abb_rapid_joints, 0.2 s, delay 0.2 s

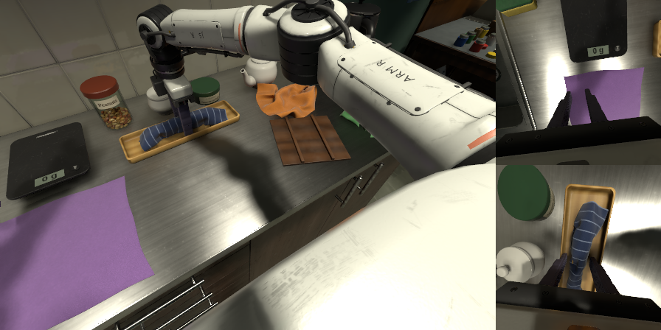R joints 94 11 -106 42 -80 77 -59, 656 -151 933, 11 0 -99, -99 1 -11, 56. L joints 104 40 -102 79 101 -89 -143, 545 258 1001, 0 0 -100, -1 -100 0, 34. Torso joints 383. Base. Head -32 50. Camera 135 -41 1347, 54 -34 -77, -53 -85 0
T_ROB_R: MoveAbsJ [93.9,10.9,-106.0,42.0,-79.6,77.3,-59.2], vmax, fine, tool0;
T_ROB_R: g_MoveTo 56.2;
T_ROB_L: MoveAbsJ [103.6,39.8,-102.1,78.5,100.7,-89.0,-142.9], vmax, fine, tool0;
T_ROB_L: g_MoveTo 33.8;
Set_torso [382.6];
Set_base [0.0,0.0,0.0];
Set_head [-32.1,50.1];

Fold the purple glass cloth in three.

T_ROB_R: MoveAbsJ [97.3,12.1,-105.1,44.5,-79.0,80.1,-58.1], vmax, fine, tool0;
Set_head [-32.0,50.0];
